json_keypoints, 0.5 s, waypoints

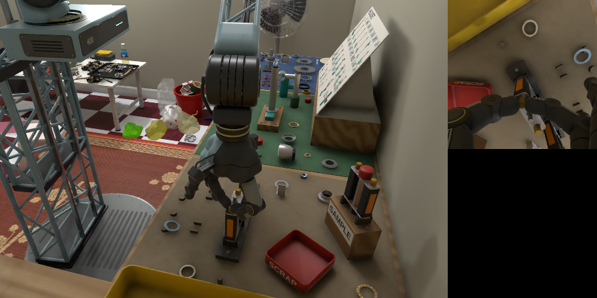R 589 -398 881, 0 0 -100, -77 64 0, 6, tips 0 -16 158, 30 99 175, 0 13 160, -30 99 175. Base. Camera 635 -916 1359, -10 84 -54, 99 12 0
{"arm": {"points": [589.1, -397.6, 1001.0, 598.9, -405.7, 881.0, 579.2, -389.4, 881.0], "thumb": [0.0, -15.7, 157.8], "index": [30.3, 99.2, 174.8], "middle": [0.0, 13.1, 160.0], "ring": [-30.3, 99.3, 174.8]}, "base": [0.0, 0.0, 0.000]}

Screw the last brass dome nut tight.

{"arm": {"points": [590.1, -396.6, 998.9, 595.8, -404.8, 878.9, 584.2, -388.4, 878.9], "thumb": [0.0, 0.5, 147.5], "index": [30.3, 97.8, 175.6], "middle": [0.0, -13.1, 142.3], "ring": [-30.3, 98.0, 175.5]}, "base": [0.1, 0.0, 0.000]}
